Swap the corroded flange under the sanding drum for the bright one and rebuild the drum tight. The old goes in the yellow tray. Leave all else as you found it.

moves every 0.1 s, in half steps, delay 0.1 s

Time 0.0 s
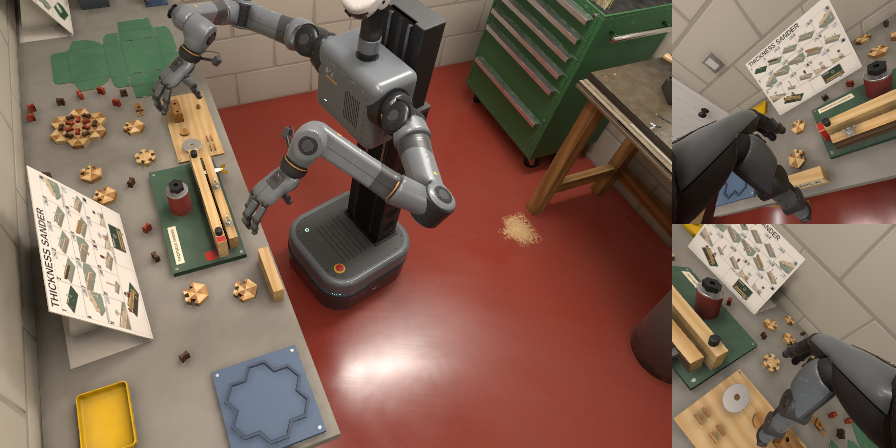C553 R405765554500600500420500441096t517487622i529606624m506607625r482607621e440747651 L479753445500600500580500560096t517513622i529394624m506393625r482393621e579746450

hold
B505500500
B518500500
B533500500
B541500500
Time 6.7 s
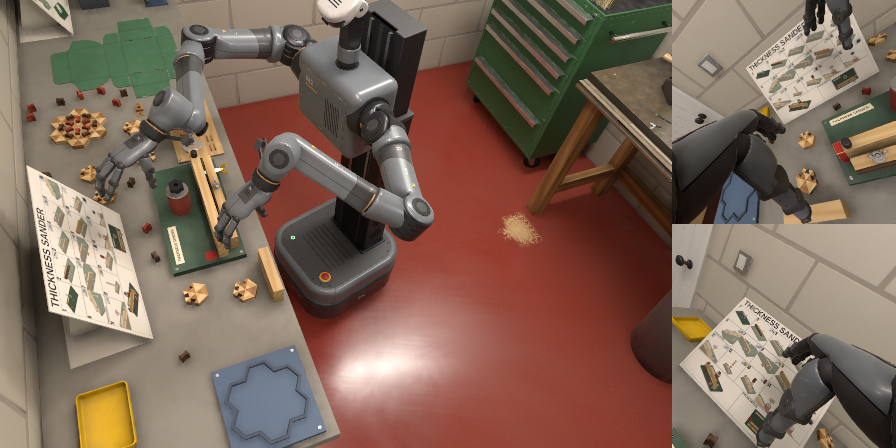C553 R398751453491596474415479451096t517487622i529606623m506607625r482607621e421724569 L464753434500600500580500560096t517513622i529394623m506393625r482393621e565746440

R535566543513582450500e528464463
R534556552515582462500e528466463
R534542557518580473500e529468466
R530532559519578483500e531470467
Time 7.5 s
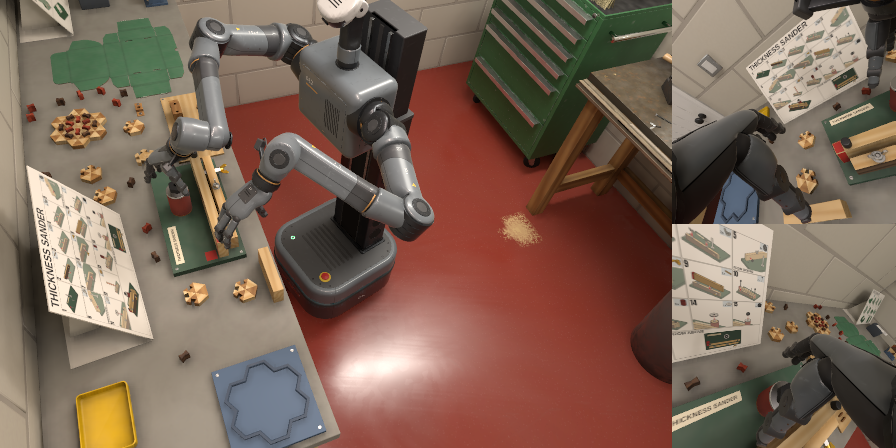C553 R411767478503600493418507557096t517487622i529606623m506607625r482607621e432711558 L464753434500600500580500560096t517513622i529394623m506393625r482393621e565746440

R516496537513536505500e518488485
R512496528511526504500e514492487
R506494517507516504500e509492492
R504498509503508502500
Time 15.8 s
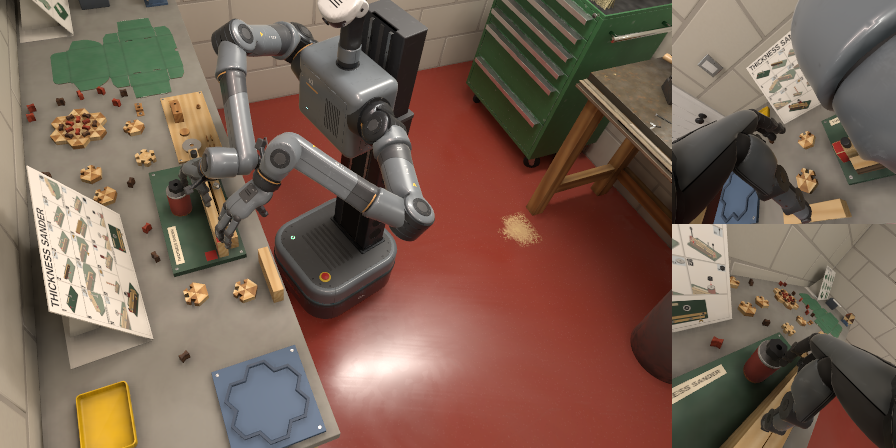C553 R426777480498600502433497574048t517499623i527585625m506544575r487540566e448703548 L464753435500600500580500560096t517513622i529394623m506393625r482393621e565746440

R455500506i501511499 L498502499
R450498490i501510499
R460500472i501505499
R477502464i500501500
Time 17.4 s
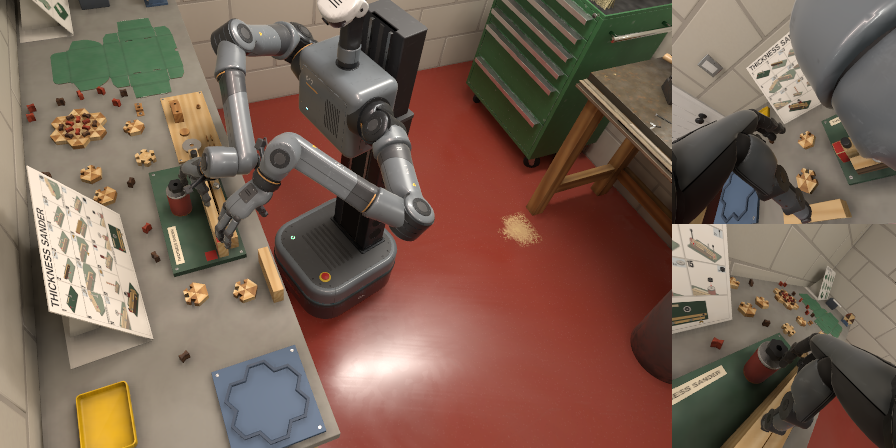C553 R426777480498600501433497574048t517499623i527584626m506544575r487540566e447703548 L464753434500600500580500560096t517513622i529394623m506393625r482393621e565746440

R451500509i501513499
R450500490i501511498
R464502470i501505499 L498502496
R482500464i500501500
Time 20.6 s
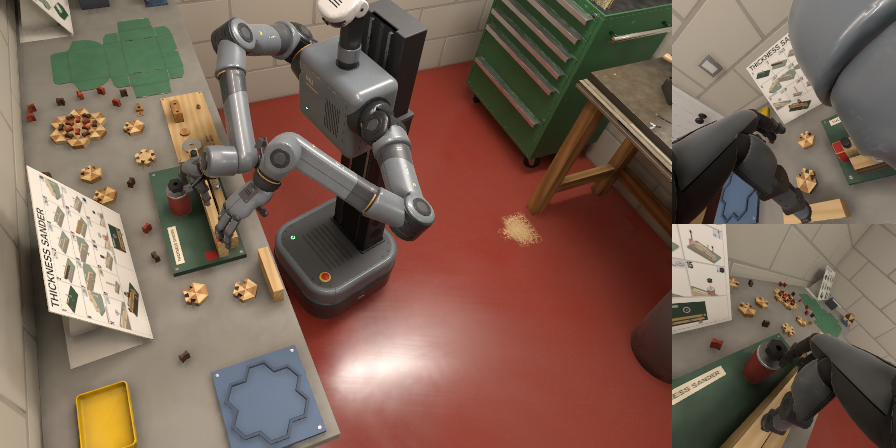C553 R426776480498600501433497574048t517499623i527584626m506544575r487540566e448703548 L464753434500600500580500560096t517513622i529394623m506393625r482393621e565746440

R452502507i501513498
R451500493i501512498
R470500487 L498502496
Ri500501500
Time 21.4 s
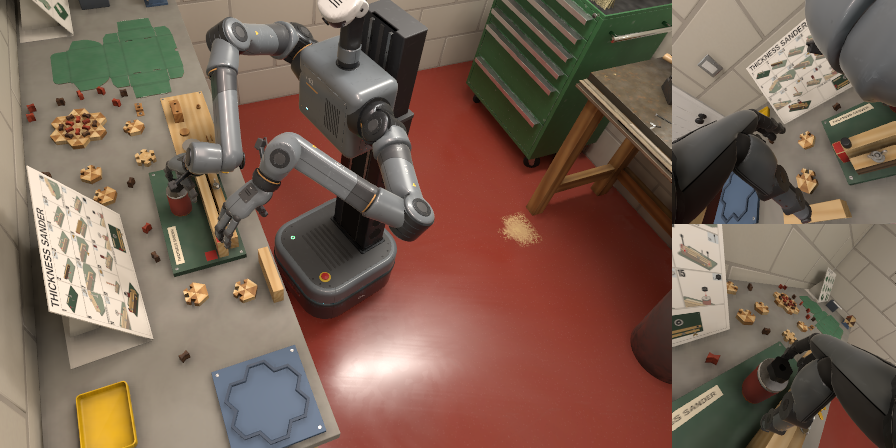C553 R417776481498600502433497574053t517499623i528596624m506544575r487540566e445705548 L464753435500600500580500560096t517513622i529394623m506393625r482393621e565746440

R489500471
R497500461i500496501
R510500462
R525500468i500494501
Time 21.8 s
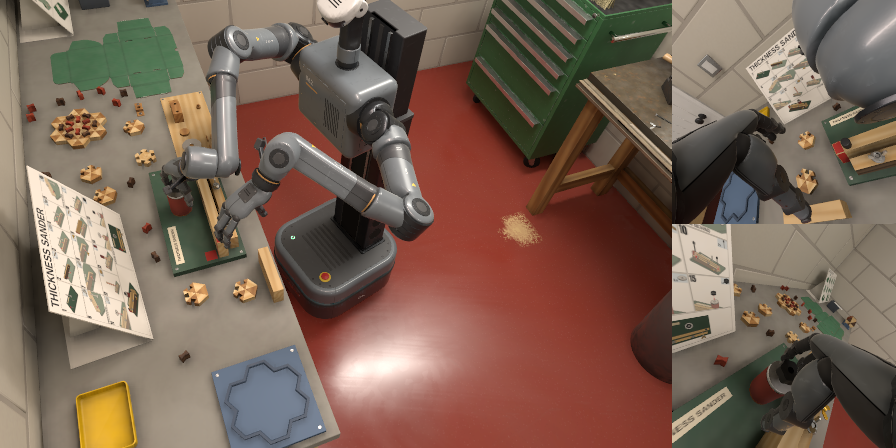C553 R416776475498600502433497574054t517499623i528597625m506544575r487540566e449711542 L464753435500600500580500560096t517513622i529394623m506393625r482393621e565746440

R536500477i499493501e524506482
R544500496i499492501e517488494
R546500513i499493501
R537498528
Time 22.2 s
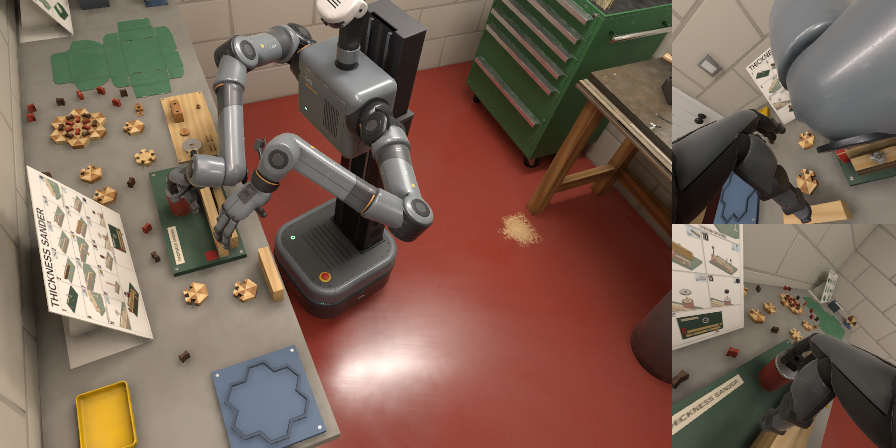C553 R423777471498600502432497573050t517499623i527588626m506544575r487540566e452709541 L464754434500600500580500560096t517513622i529394623m506393625r482393621e565746440

R520498537
R502500540i501503499 L496500502
R490502538i501505499
R475500532i501509499
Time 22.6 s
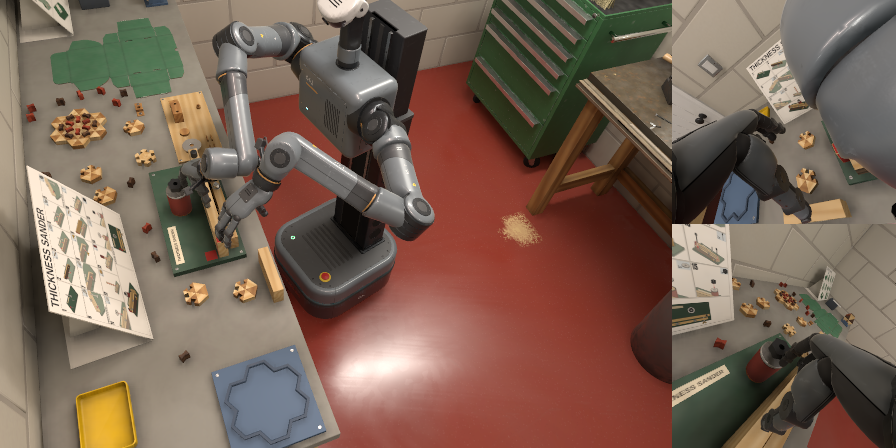C553 R427776479498600501433497574048t517499623i527585626m506544575r487540566e448703547 L464753435500600500580500560096t517513622i529394623m506393625r482393621e565746440

R462500522i501511499
R452500507i501511498
R452500491i501510498
R473502487
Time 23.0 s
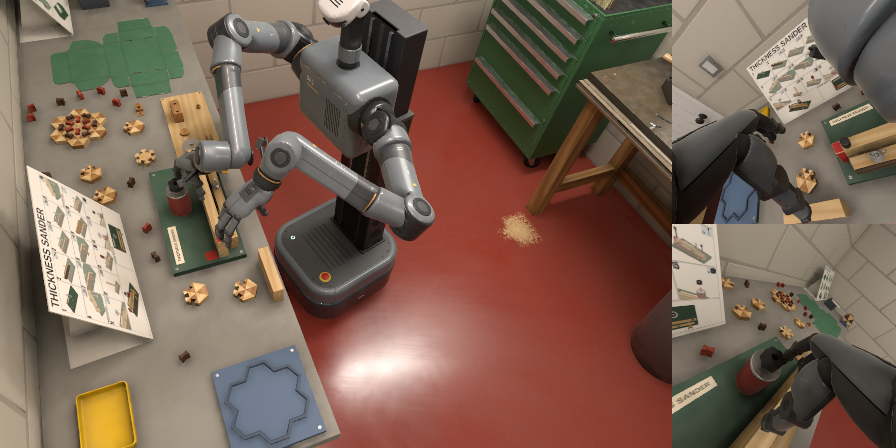C553 R419776483498600501434498575054t517499623i528596624m506544575r487540566e445704549 L464753435500600500580500560096t517513622i529394623m506393625r482393621e564746440

Ri500501500 L502502497
Ri500496501 L504498500
Ri500495501
hold
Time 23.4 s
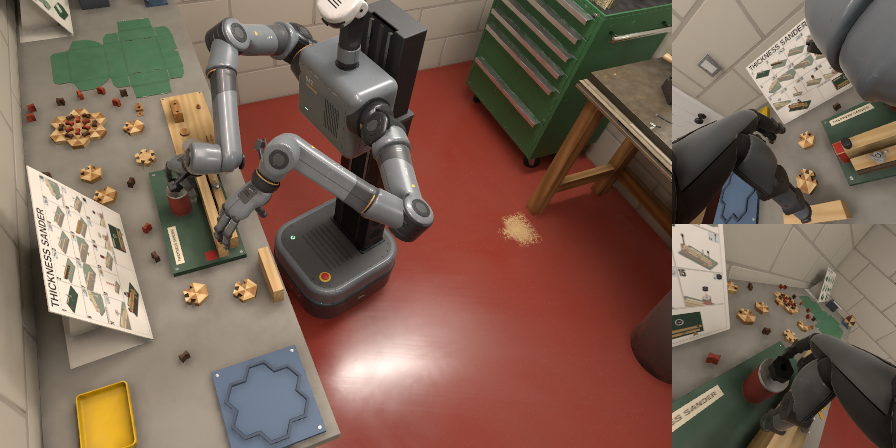C553 R418776481498600502433497574054t517499623i528597624m506544575r487540566e445705549 L464753434500600500580500560096t517513622i529394623m506393625r482393621e565746440

Ri500496501
R496500491
R491498476i500496501
R492500465
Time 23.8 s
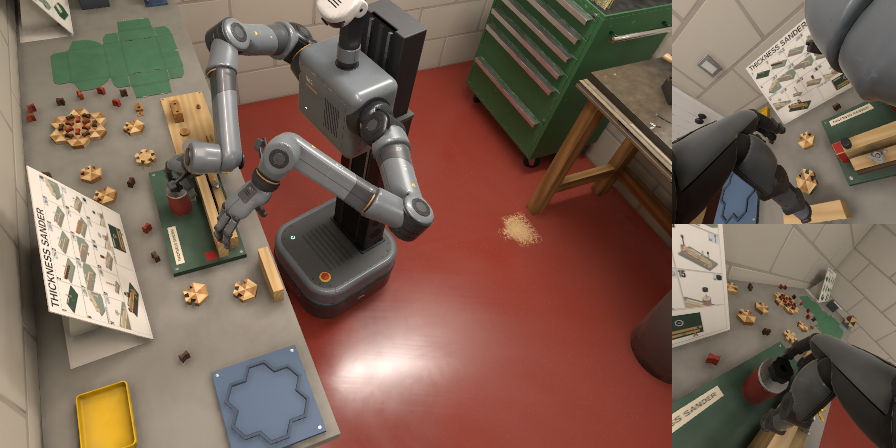C553 R417776480498600502433497574053t517499623i528595625m506544575r487540566e446707547 L464753435500600500580500560096t517513622i529394623m506393625r482393621e565746440

R504502461
R518500464i500494501e530518469
R532500472
R540500486i499493501
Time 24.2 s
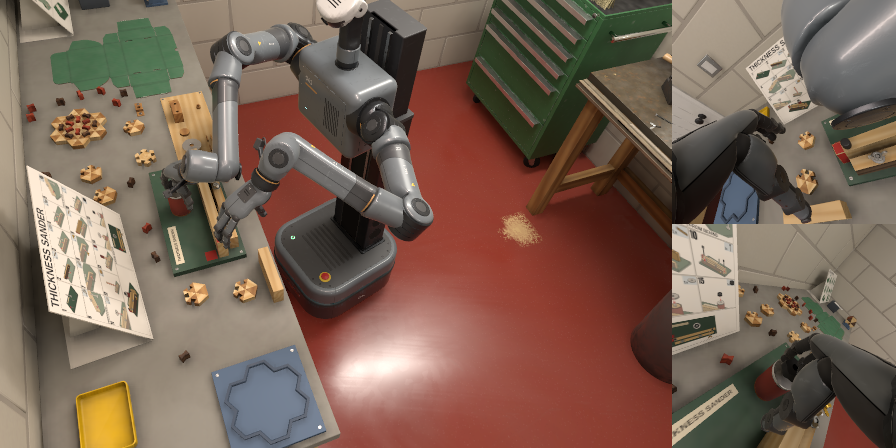C553 R417776473498600502433497574054t517499623i528596625m506544575r487540566e451711541 L463753434500600500580500560096t517513622i529394623m506393625r482393621e565746440

R545500503i499493501
R541500521
R529498533
R512498539i500503499
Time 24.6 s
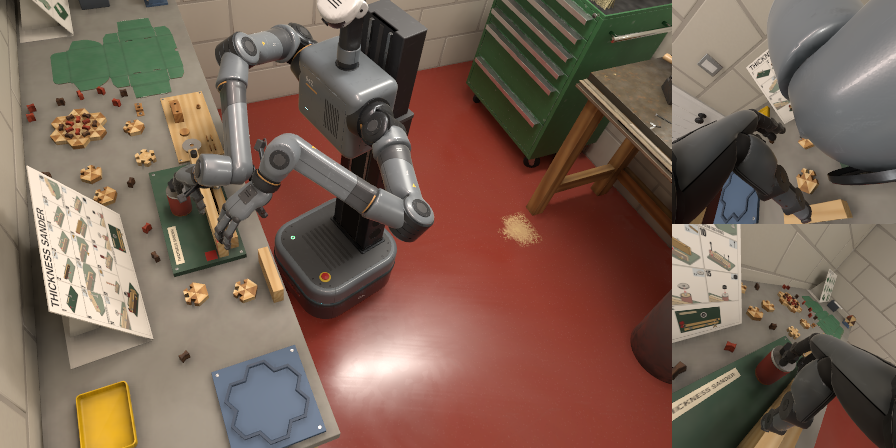C553 R426776474497600502432497574050t517499623i527588626m506544575r487540566e451707543 L464753434500600500580500560096t517513622i529394623m506393625r482393621e565746440

R496500539i501504499 L497500501
R493502535i501507499
R501502526i501510499
R493500524i501509499
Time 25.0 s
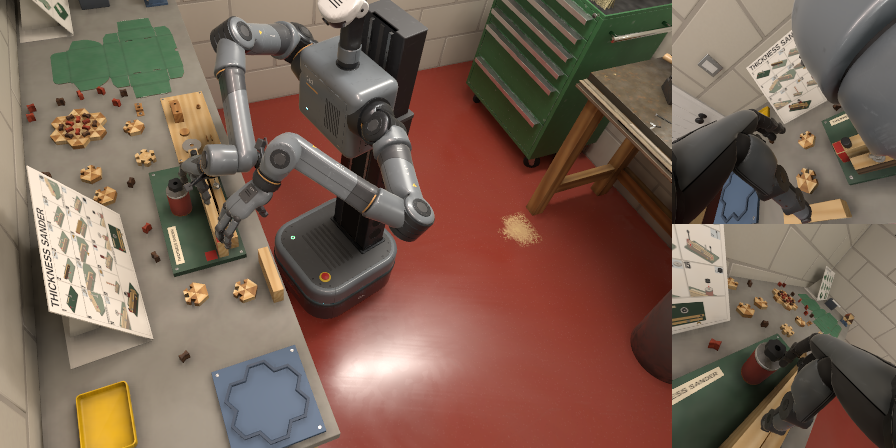C553 R427776481498600501433497574050t517499623i527588625m506544575r487540566e448702549 L464753434500600500580500560096t517513622i529394623m506393625r482393621e565746440

R471500527
R453500517i500499500e487496515
R445500498 L500500500
R456500488
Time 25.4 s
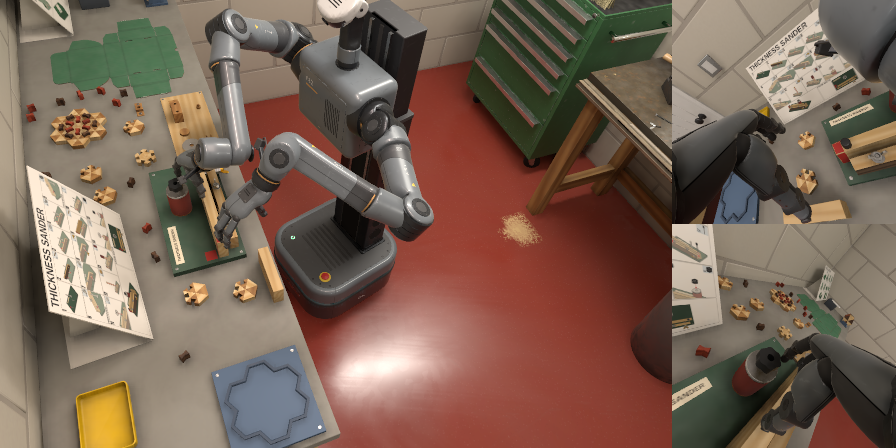C553 R420776485498600501433498574053t517499623i528594625m506544575r487540566e445702551 L463753435500600500580500560096t517513622i529394623m506393625r482393621e565746440

R479500492
hold
hold
hold
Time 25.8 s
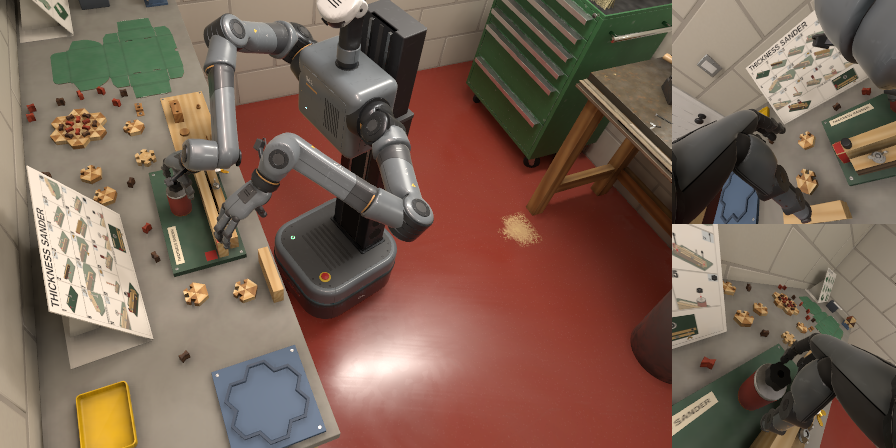C553 R415776484498600502433497574052t517499623i528593625m506544575r487540566e444703551 L464753434500600500580500560096t517513622i529394623m506393625r482393621e565746440

hold
R493500500500512500500t500506500i500493500
R487500502501526498500t500512500i499488500
R485502503501530498500t500512500i499487500
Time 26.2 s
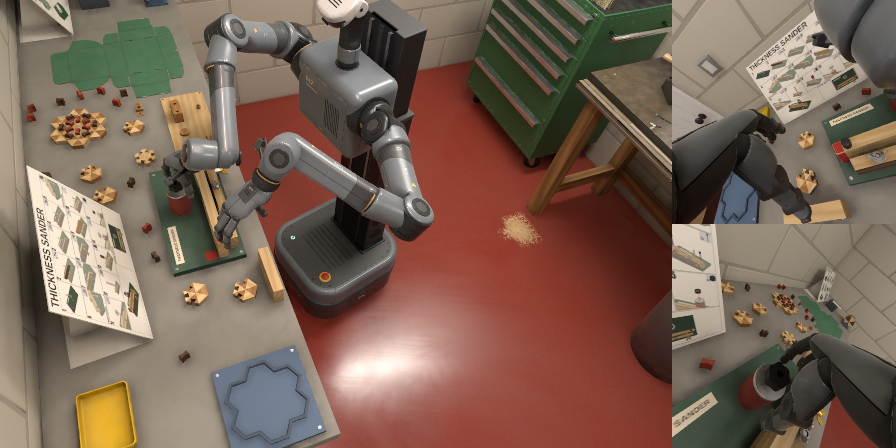C553 R414776484498600502438497578047t517502624i527589625m506544575r487540566e444705549 L464753435500600500580500560096t517513622i529394623m506393625r482393621e565746440

R487502502500528500500t500512500i499488500e511516481
R492500502500518500500t500511500i499488500e511506488
Rt500509500i499488500 L502500501
Rt500507500i499490500
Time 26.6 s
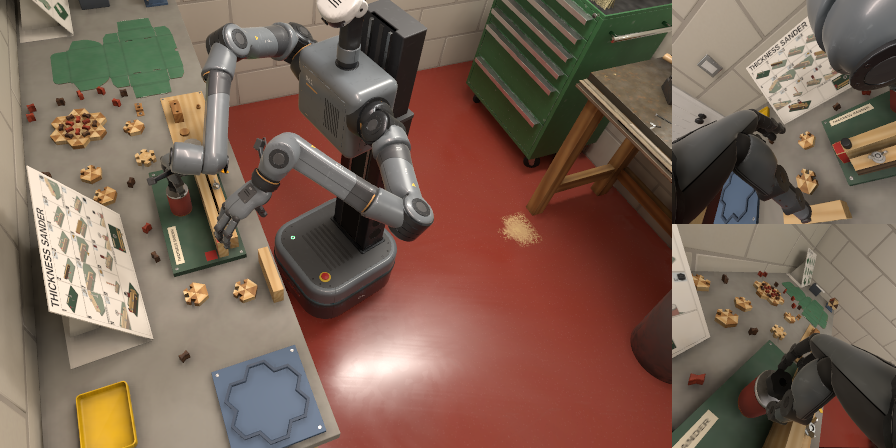C553 R412776484499600502452498587024t517517624i526573625m506544575r487540566e446708546 L464753434500600500580500560096t517513622i529394623m506393625r482393621e565746440

Rt500508500i500501500
Rt500504499i499493498
R501500498500492500500t502519495i498477492m500500498r500501498
R499500502499456502500t502526492i497469488m500500497r500500497e499462525
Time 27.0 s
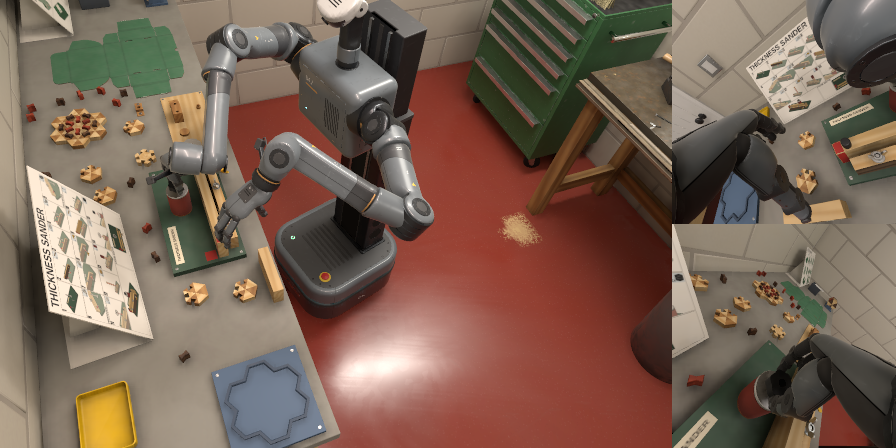C553 R412776484499600502451497587018t517522624i526570625m506544575r487540566e446707546 L464753434500600500580500560096t517513622i529394623m506393625r482393621e565746440

R496500502499418502500t502521494i498474491m500500497r500500497
R498498503500398500500t505525493i498471489m500500497r500500497
R498498503500396500500t506530490i497469486m500500497r500500497
R496498502500396500500t506534488i497466484m500500497r500500497
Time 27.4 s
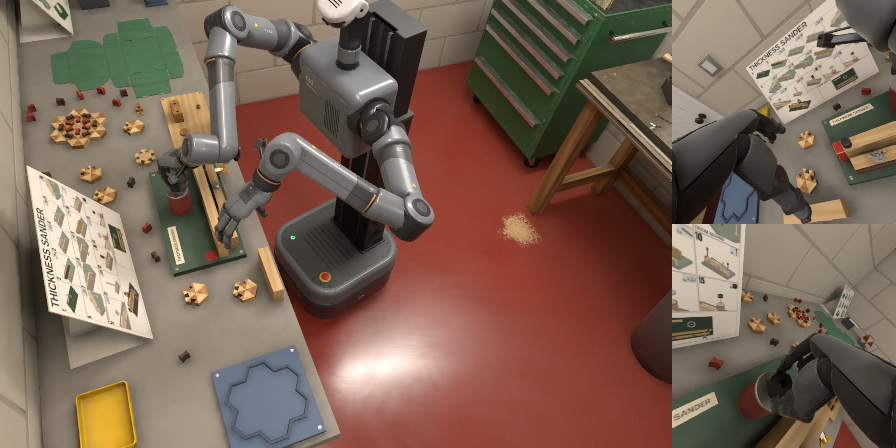C553 R411776484498600501410497543017t515522623i525567625m506544571r487540562e441696561 L464753434500600500580500560096t517513622i529394623m506393625r482393621e565746440

R497498501500394500500t507538485i497463481m500500497r500500497
R497498501498396499500m500500497e459490594
R496498502498396499500m500500497r500501498
R495498501500396500500t508536486m500500497r500501498e462512589
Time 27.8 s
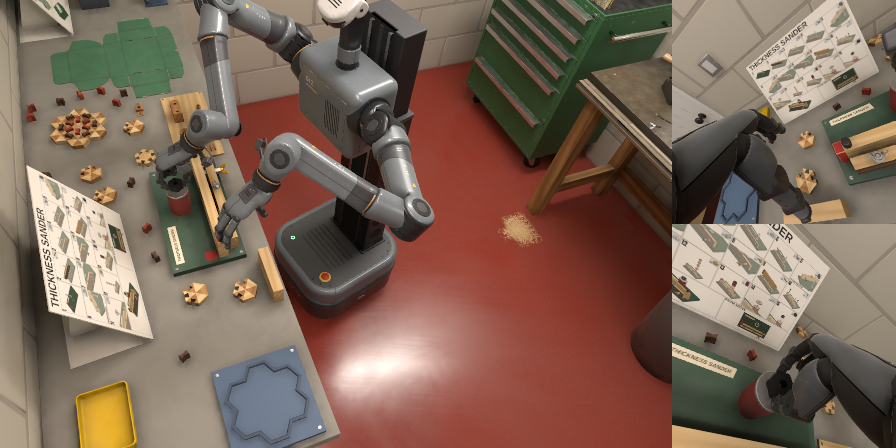C553 R411776484498600500406498467016t514523623i525567625m506544567r487540559e432693580 L464753434500600500580500560096t517513622i529394623m506393625r482393621e565746440

R495498501500398500500t508534487i497465483
R495498501498410499500t508533488i497467484m500501498r500501499e477520556
R495498501498422499500t508531489i497467485
R494498499497428501500i497468485r500501499
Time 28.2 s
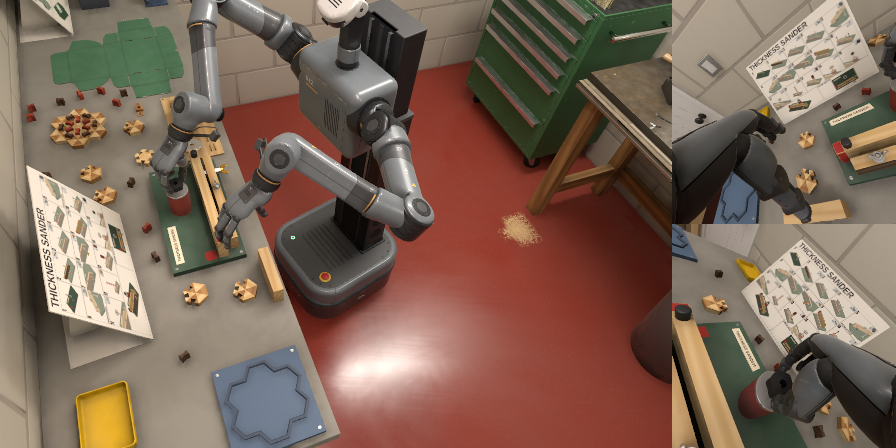C553 R411776484499600499451499413016t515523623i525568625m506544564r487542557e427697592 L464753434500600500580500560096t517513622i529394623m506393625r482393621e565746440

R494498499497432501500t507530490i497468486e466550522
R496498500500432500500i497469486e454580520
R494498499501430498500e454598508
R494500499501422498500e459610490
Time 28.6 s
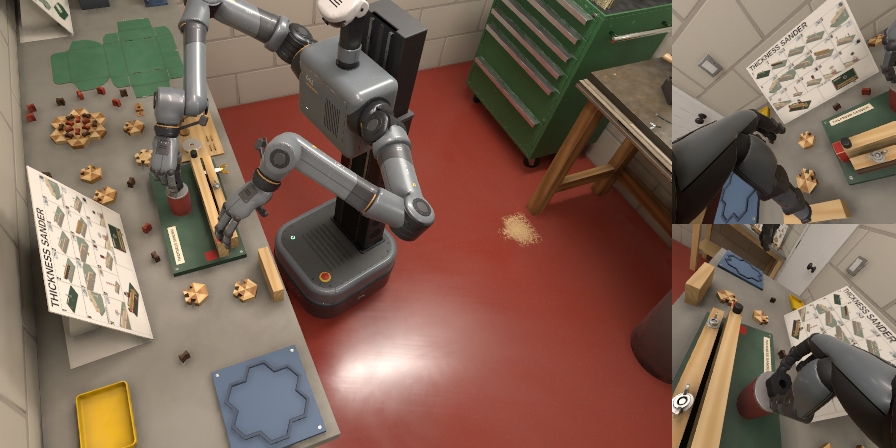C553 R411776483500600498501498400017t516522623i525567625m506545563r486543556e419712595 L464753435500600500580500560096t517513622i529394623m506393625r482393621e565746440

R494500499500414500500
R496500500501406498500
R497500498501400498500
R497496498499428497500
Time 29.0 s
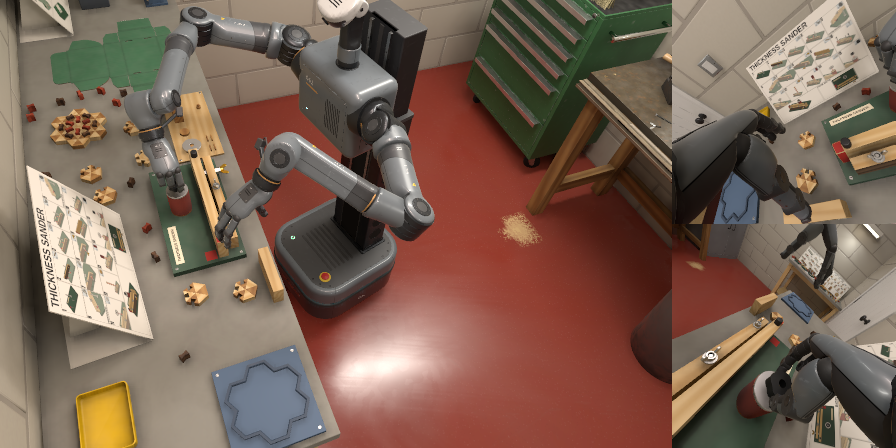C553 R411776483501600499563498422017t517522623i525568625m506545563r486543556e416728583 L464753435500600500580500560096t517513622i529394623m506393625r482393621e565746440

R496490500501468498500t505532489i497468485
R496490502
R501494503t507527491i498472488
Rt507520495i498479493m500501499r500501499
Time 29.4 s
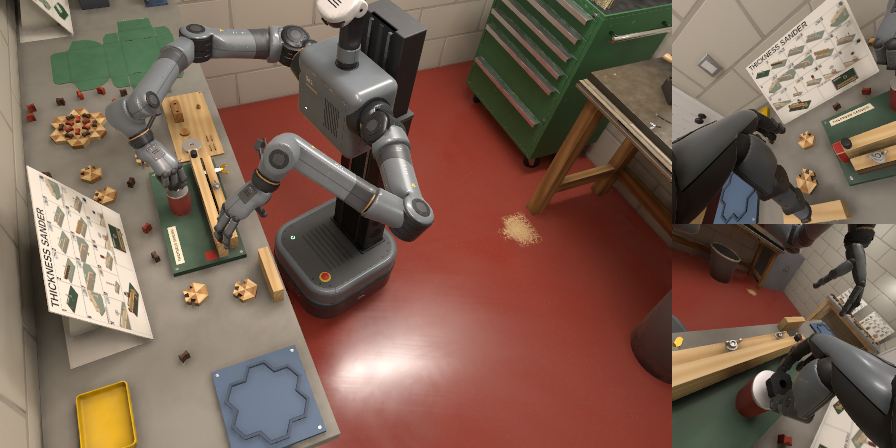C553 R411774483502600499579498439017t515522623i525567625m506545563r486543556e417730579 L464753435500600500580500560096t517513622i529394623m506393625r482393621e565746440

Rt506512498i499486496
Rt505514497i499485495
R493500508500502500500t503516497i498484495
R486498520500506500500t502517496i498483495m500499501r500500501
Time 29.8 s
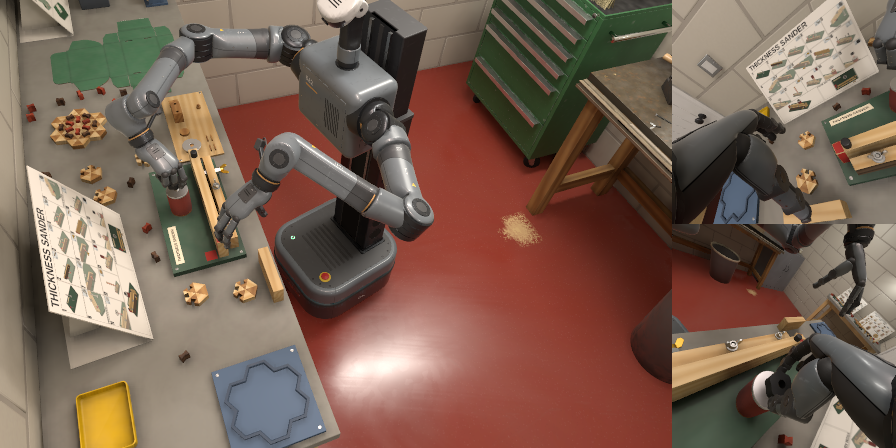C553 R411774483502600499579498439019t518521623i525567625m506546562r486543555e417730579 L464753434500600500580500560096t517513622i529394623m506393625r482393621e565746440

R470494543500510500500t502518496
R455492566500516500500e490490566
R442492584498520499500e491488583
R435492592498522499500t503518496i498482494e497488586
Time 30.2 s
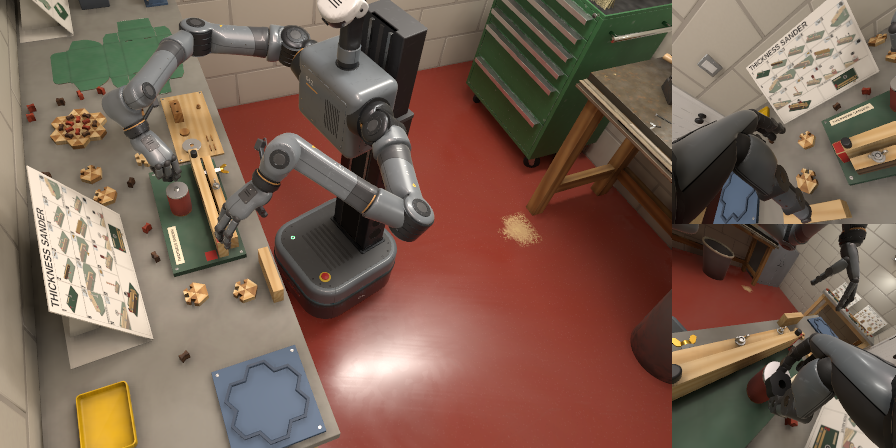C553 R403773493501600499573498432019t517521623i525567625m506545563r486543556e414728592 L464753434500600500580500560096t517513622i529394623m506393625r482393621e565746440

R435504592500522500500i498483494
R443526583503520499500t503519496i498482494
R461560556501514498500t503518496i498483495
R483594522
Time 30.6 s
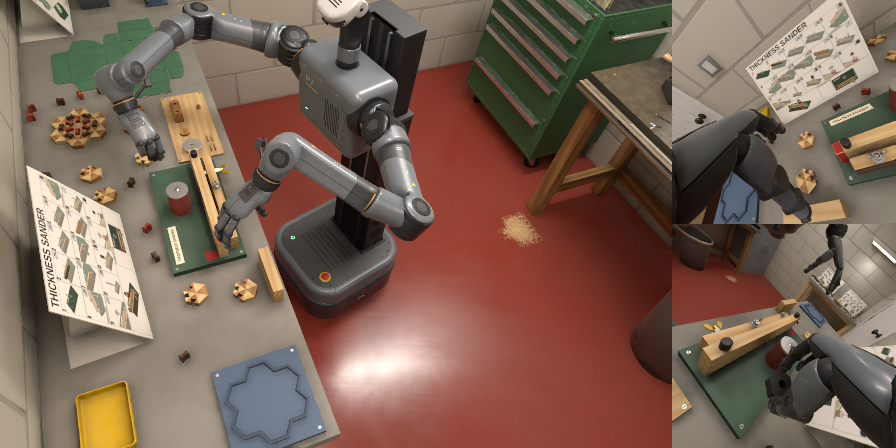C553 R390777512502600498561498421018t517521623i525567625m506545563r486543556e414730607 L464753435500600500580500560096t517513622i529394623m506393625r482393621e565746440

R496600502502500501500e497532501
R501584498i498483494e497524494
R500558500t504523494i498478492
R502536501t504525493i498476491
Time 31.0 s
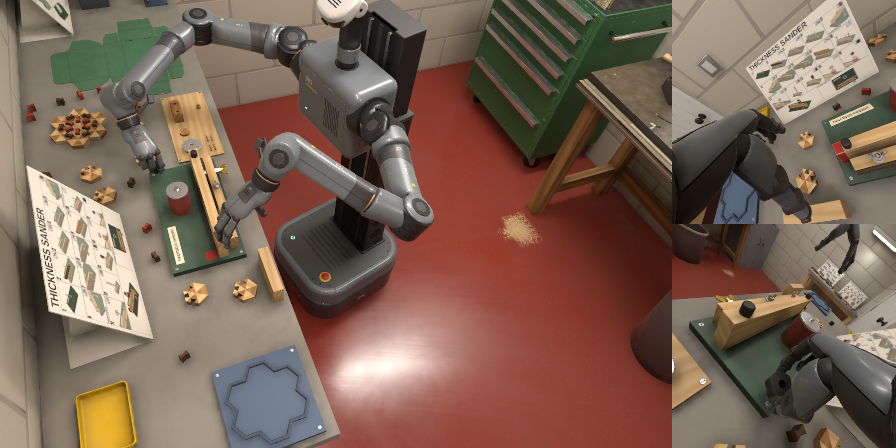C553 R389796513502600499560498420018t517521623i525567625m506545563r486543556e414736607 L464753434500600500580500560096t517513622i529394623m506393625r482393621e565746440

R500516500t504521495i499480493
R500506500t504517496i499484495
hold
hold
